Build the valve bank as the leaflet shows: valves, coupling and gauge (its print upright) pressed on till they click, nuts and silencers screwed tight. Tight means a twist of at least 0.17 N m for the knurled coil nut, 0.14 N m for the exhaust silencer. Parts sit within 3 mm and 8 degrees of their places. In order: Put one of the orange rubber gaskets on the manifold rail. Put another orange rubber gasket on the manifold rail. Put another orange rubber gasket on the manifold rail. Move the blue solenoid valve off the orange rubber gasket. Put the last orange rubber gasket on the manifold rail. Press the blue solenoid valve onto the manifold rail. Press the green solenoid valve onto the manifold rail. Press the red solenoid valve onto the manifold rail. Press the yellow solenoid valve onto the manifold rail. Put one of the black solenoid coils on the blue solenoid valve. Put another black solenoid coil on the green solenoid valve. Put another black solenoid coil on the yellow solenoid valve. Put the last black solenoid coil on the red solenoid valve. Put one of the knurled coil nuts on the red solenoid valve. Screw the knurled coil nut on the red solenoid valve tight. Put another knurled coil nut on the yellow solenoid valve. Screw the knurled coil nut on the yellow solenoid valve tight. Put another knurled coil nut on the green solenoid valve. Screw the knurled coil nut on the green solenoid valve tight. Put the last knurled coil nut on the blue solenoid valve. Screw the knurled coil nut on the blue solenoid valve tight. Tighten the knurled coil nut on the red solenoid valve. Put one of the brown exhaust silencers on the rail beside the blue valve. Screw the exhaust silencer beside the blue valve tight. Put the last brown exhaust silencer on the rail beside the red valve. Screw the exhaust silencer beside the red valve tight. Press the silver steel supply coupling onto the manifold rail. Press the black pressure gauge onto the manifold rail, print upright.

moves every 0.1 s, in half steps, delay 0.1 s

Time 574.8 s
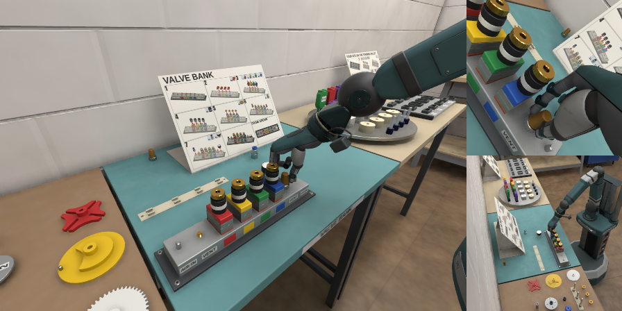C528 R526571357500600500416500554000t504537625i525558625m506545569e617475303

Rt510506498i495495497
Rt511506498i495494497
Rt511507498i495494497
Rt510508497i496493497
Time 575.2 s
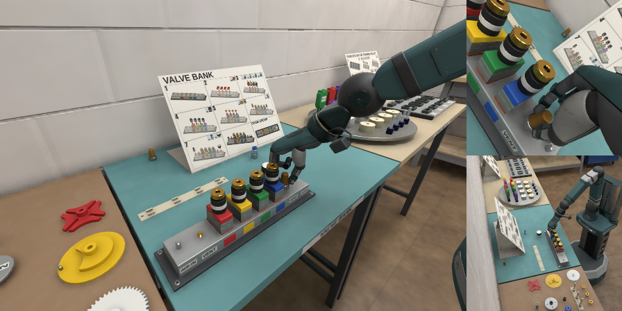C528 R526572357500600500416500554005t509533625i519561625m506545569e617476303

Rt509509497
Rt505500500i498500500
Rt504498500i499503500
Rt503496500i499505500
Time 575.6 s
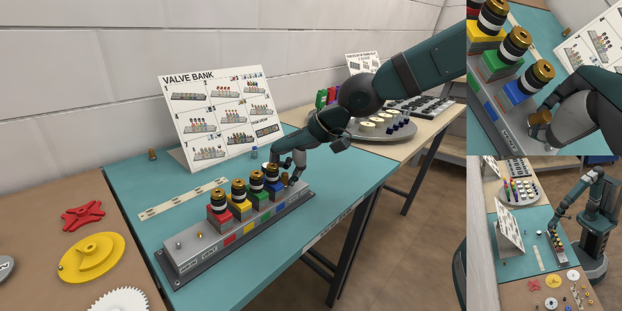C528 R526572357500600500416500554008t515531625i516563625m507545569e617476303

Rt499497500i500503500
Rt493499500i506501500
Rt487503500i511497500
Rt487506500i513494500
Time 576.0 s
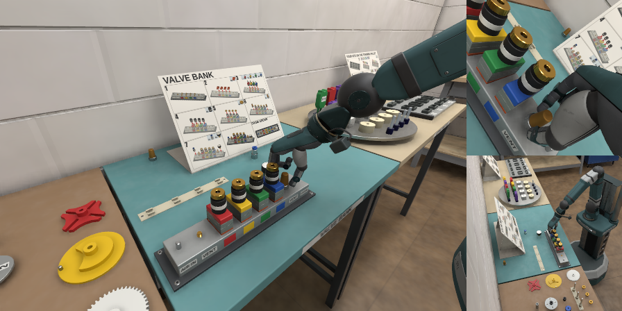C528 R526572357500600500416500554011t509529625i522566625m506545569e617476303

Rt492507500i507493500
Rt500508499i501492499
Rt506510499i496491498
Rt508510499i495491498
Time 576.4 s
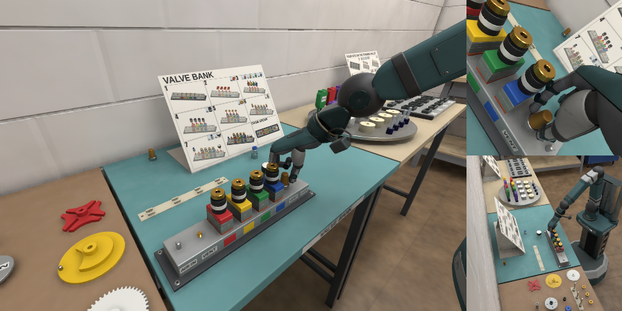C528 R526572357500600500416500554000t502537624i528557625m506545569e617476303

Rt508505500i496494499
Rt508505499i496495498
Rt509505499i496495497
Rt509505498i495495497
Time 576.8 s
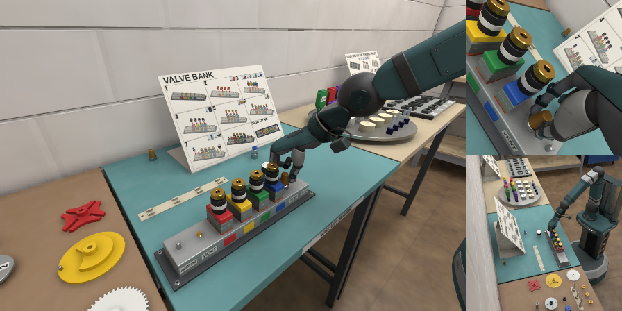C528 R526572357500600500416500554000t504536624i525558625m506545569e617476303

Rt511506498i495495497
Rt512506498i495494497
Rt512507498i495494498
Rt512508498
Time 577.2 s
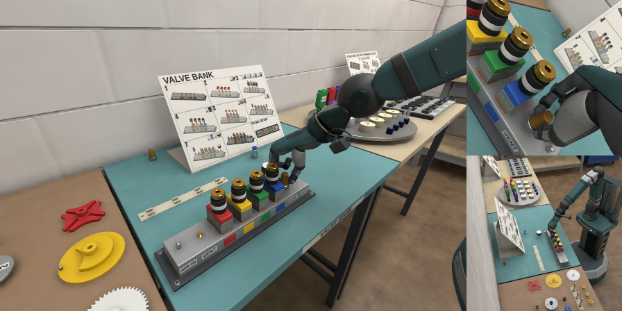C528 R526572357500600500416500554004t507534624i519560625m506545569e617476303

Rt512509498
Rt508506499i499494498
Rt508500500i499500499
Rt507495500i498505500
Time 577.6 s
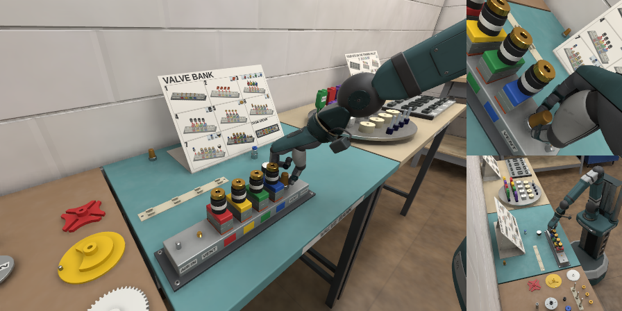C528 R526572357500600500416500554006t510532624i516562625m507545569e617476303

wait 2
Rt500498500
Rt499499500i500501500
Rt500501500i500499500
Rt499500500i500500501m500500502
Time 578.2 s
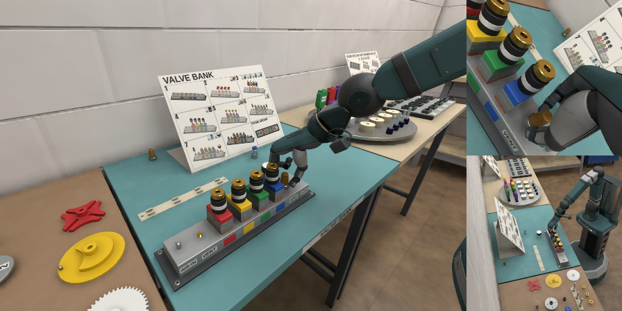C528 R526572357500600500416500554012t516528624i515566625m507545569e617476303

Rm500499504
hold
Rt500496500i500503499m500499503
R498502500
R498506502
